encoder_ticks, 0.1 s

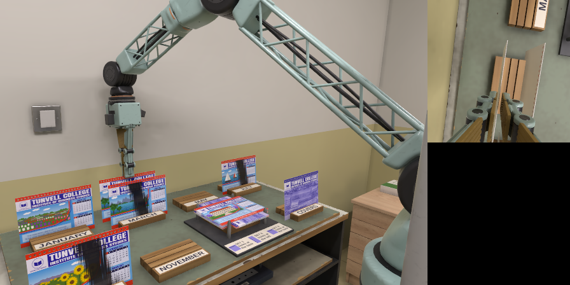R joints -19 46 76 2 64 108, 870 297 176, -10 0 -99, -99 0 10, 8. Torso joints 157. Camera -147 731 498, 76 -62 -20, -63 -78 2
1834,2574,2908,2071,2773,3272,8,157

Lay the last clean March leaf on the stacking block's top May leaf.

1835,2575,2913,2069,2767,3272,9,157
